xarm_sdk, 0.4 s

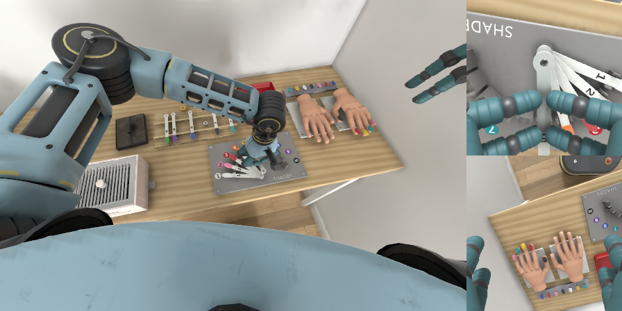R 384 -352 1164, 0 0 -100, 0 100 0, 112, tips 19 -66 131, 19 66 131, -19 66 131, -19 -66 131. L 364 -44 875, 0 0 -100, -44 90 0, 2, tips 19 9 109, 19 -10 109, -19 -9 109, -19 9 109. Base. Head 6 63. Camera 116 5 1376, 45 5 -89, 11 -99 0
right.set_servo_cartesian([384.5, -351.9, 1163.8, 179.9, -0.1, -180.0])
right.set_gripper_position(850)
right.move_thumb(18.6, -65.8, 131.2)
right.move_index(18.6, 65.7, 131.2)
right.move_middle(-18.6, 65.7, 131.2)
right.move_ring(-18.6, -65.7, 131.2)
left.set_servo_cartesian([363.7, -43.9, 875.4, 179.9, -0.1, -153.7])
left.set_gripper_position(18)
left.move_thumb(18.5, 9.0, 108.7)
left.move_index(18.6, -9.6, 108.7)
left.move_middle(-18.6, -9.4, 109.0)
left.move_ring(-18.6, 9.1, 109.0)
base.move(0.0, 0.0, 0.0)
head.move(6.1, 62.9)

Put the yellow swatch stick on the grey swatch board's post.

right.set_servo_cartesian([384.6, -352.3, 1163.1, 179.9, -0.1, -180.0])
left.set_servo_cartesian([363.6, -43.5, 864.3, 179.8, -0.1, -153.6])
left.set_gripper_position(0)
left.move_thumb(18.5, 7.1, 107.3)
left.move_index(18.6, -6.2, 106.2)
left.move_middle(-18.6, -5.5, 106.7)
left.move_ring(-18.6, 5.0, 105.0)
